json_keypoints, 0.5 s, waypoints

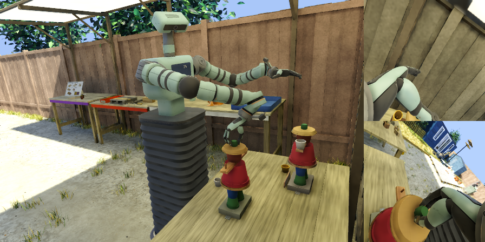R 459 -201 328, -1 0 -100, -77 -63 0, 21, tips 13 23 104, 18 55 105, 3 57 105. L 576 223 553, 33 -91 -26, -94 -34 0, 81, tips 13 28 93, 17 -106 96, 3 -106 94. Base. Camera 846 -1110 728, -56 78 -28, 82 56 -8
{"right": {"points": [459.6, -201.2, 448.0, 474.6, -188.1, 327.9, 443.2, -213.8, 328.1], "thumb": [12.6, 22.6, 104.0], "index": [17.8, 55.2, 104.9], "middle": [3.0, 56.6, 104.9]}, "left": {"points": [535.7, 331.9, 584.4, 528.3, 205.8, 553.1, 622.8, 240.3, 553.5], "thumb": [12.8, 27.5, 93.0], "index": [17.5, -105.5, 95.6], "middle": [3.4, -106.3, 94.2]}, "base": [0.0, 0.0, 0.000]}

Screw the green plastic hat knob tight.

{"right": {"points": [457.2, -199.7, 447.8, 469.7, -202.9, 327.8, 444.5, -197.1, 327.8], "thumb": [14.7, 41.9, 97.6], "index": [16.8, 41.3, 100.5], "middle": [3.3, 49.2, 102.2]}, "left": {"points": [535.7, 332.0, 584.4, 528.2, 205.9, 553.1, 622.7, 240.4, 553.5], "thumb": [13.1, 27.4, 93.0], "index": [18.0, -107.9, 92.3], "middle": [3.5, -106.6, 93.9]}}
